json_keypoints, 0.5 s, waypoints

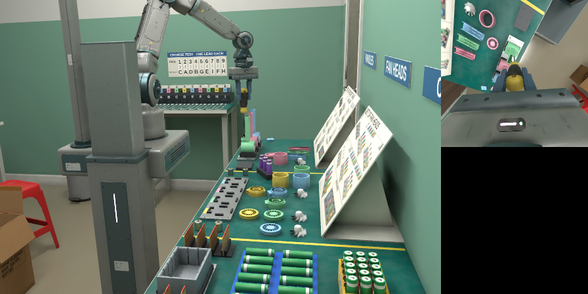R 418 -296 1056, -1 0 -100, -50 87 1, 31. Base. Camera -1285 -549 1285, 95 20 -24, 20 -98 -4
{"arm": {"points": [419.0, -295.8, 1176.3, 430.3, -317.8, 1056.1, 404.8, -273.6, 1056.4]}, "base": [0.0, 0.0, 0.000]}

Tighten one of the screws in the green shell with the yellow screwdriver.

{"arm": {"points": [418.5, -291.5, 1173.1, 411.5, -298.4, 1053.1, 422.9, -281.7, 1053.1]}, "base": [0.0, -0.1, 0.000]}
